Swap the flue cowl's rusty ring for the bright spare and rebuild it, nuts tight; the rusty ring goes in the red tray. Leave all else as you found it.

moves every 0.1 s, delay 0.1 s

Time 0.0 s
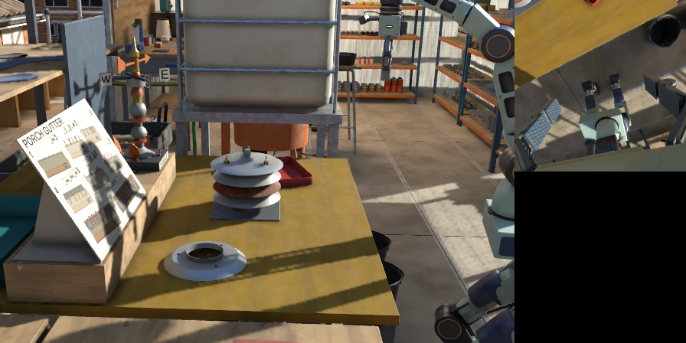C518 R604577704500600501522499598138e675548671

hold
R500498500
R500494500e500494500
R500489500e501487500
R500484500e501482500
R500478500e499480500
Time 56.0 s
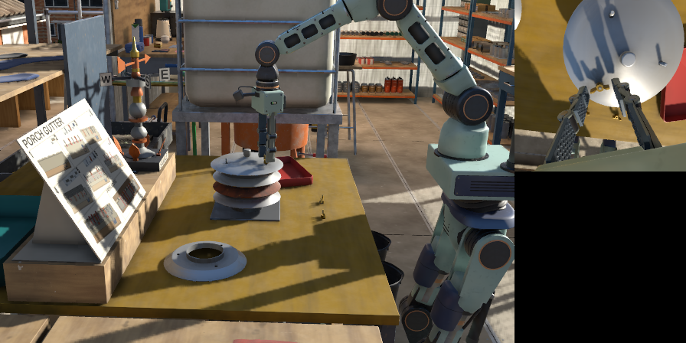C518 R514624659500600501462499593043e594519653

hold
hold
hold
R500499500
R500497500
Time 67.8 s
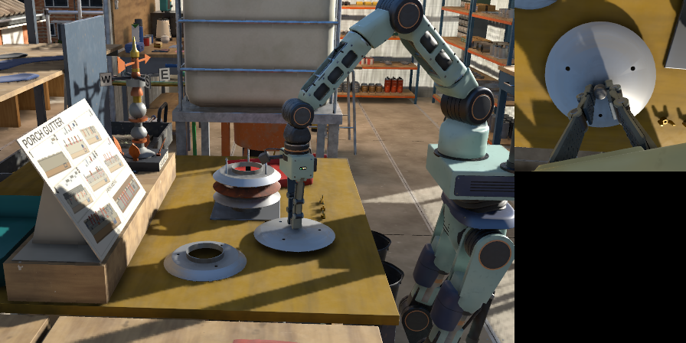C518 R532655611499600500469500595021e594526630

hold
hold
hold
hold
hold
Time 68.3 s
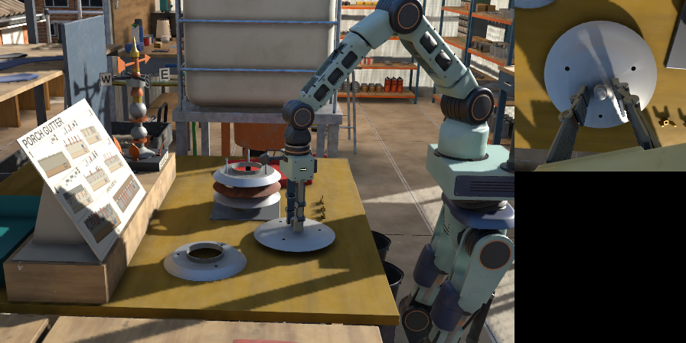C518 R532656611499600500469500595042e594526630

R500496500
R500488499
R498474502500501500514
R496460507500504500500
R492454514500509500527
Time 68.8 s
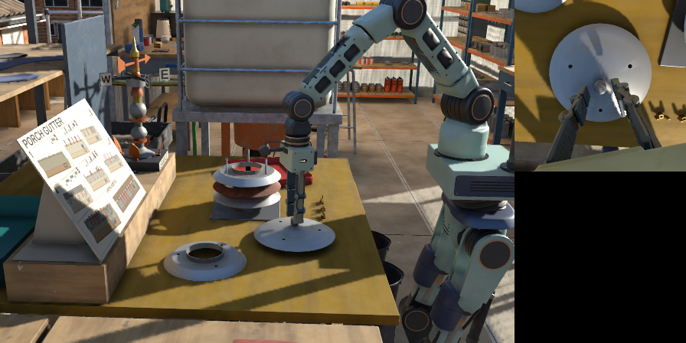C518 R532648611499600500471500596044e596524631

R487456522501514499500
R483464529501517499522
R480471534500519500500
R479477537500519500521
R478483540500519500500
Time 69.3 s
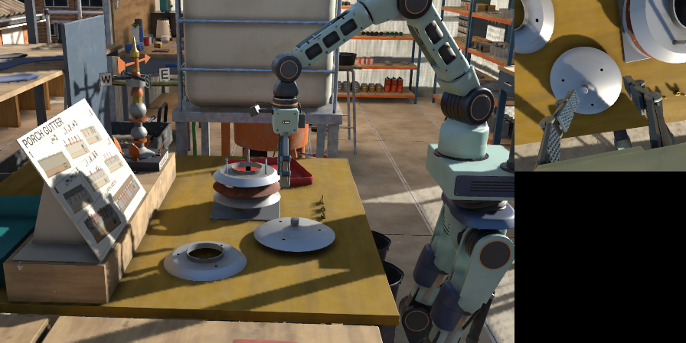C518 R523627625499600500499500600084e601517638

R477489542500519500521
R476494542500519500500
R476497543501519500511
R476500542500519500500
R475502543500517500500
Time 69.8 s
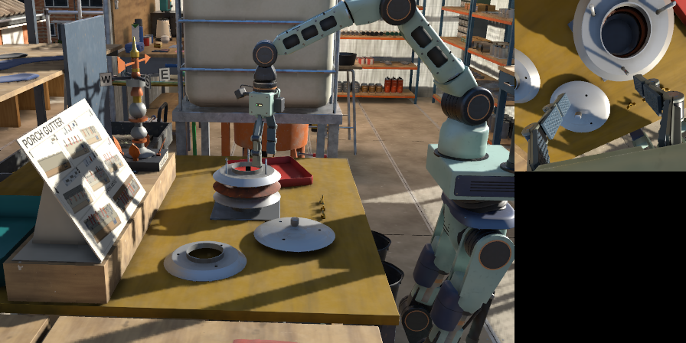C518 R511623648500600501535499594112e594521644

R475504545500514500500
R478504539501510500500e481519512
R484502527500506501500e487514508
R491501515
hold
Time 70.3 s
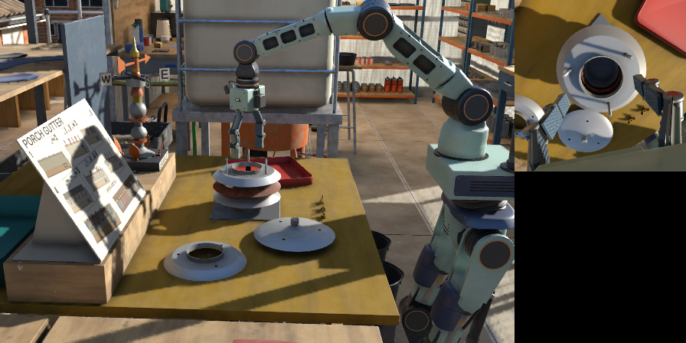C518 R500624667500600500553500585112e583531651

hold
hold
hold
R500505500501500500497
R500511500
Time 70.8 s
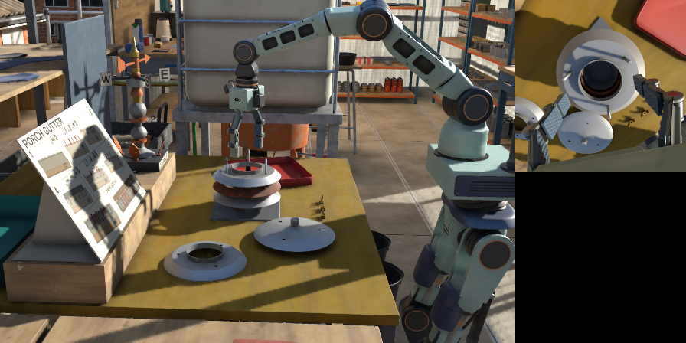C518 R499624668500600500553500585112e583531652

R501519499
R501523499
R500521500
R500515500
R500509500
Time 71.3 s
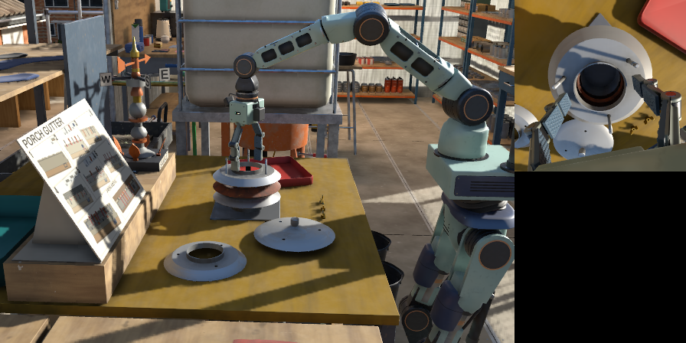C518 R499635668500600501553499585109e581534651

R500505500
R500502500
hold
R500500500500500500470
hold
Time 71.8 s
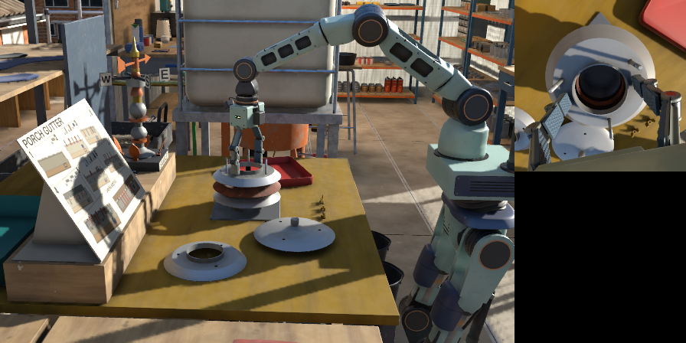C518 R500636668500600501553499585109e580535651

R500500500
hold
hold
hold
R500498500
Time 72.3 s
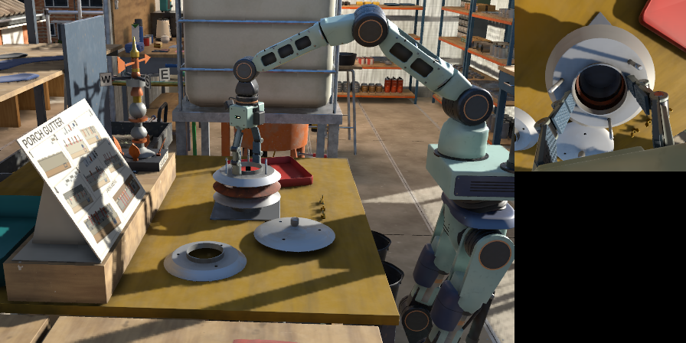C518 R500637668500600501553499585092e580535651

R500492500
R500483500
R500472500
R500464499
R500463499
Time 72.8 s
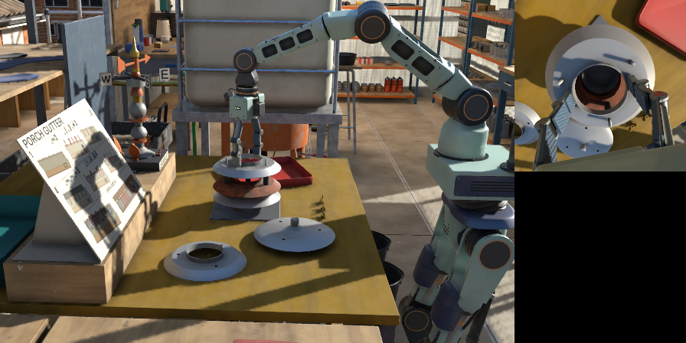C518 R500628668500600501553499585092e582533651

R501466498
R503474490
R505482478500499500500
R509489463500497500500
R512492454500496500500
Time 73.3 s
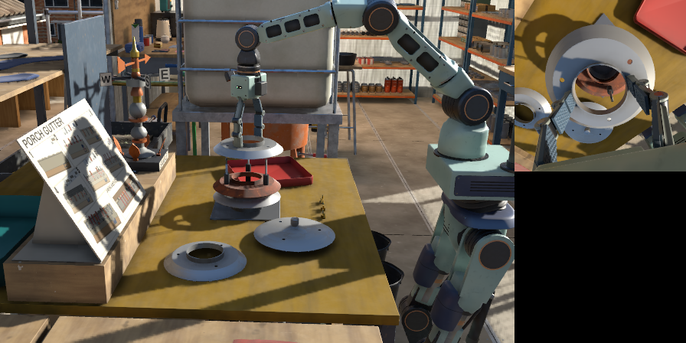C518 R501614661500600501552499585092e586528650

R513496449500495499500
R513499449500493499500
R512502449500492499500
R513503449499492500500
R513505449499491500500
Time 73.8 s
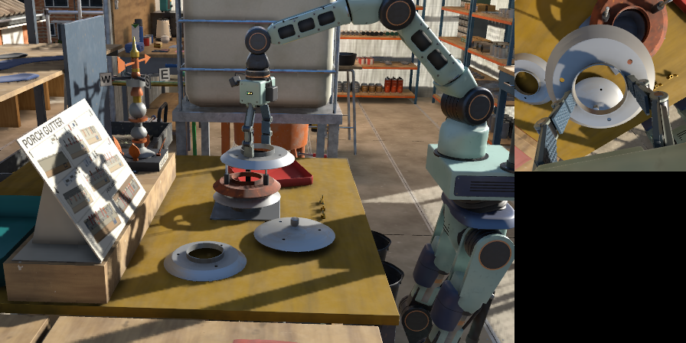C518 R508614634500600501541499591092e593524640

R513508450500491500500
R512510450500492500500
R513511449499492500500
R512512451499491500500e503507478
R512514451499491500500
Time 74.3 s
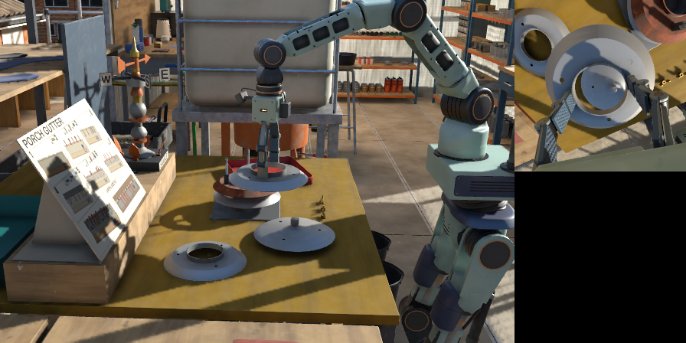C518 R515619606500600501526499597092e596524630

R512516452500491500500
R512517453500492500500
R512519453499492500500
R512522454499491500500
R511524455499491500500
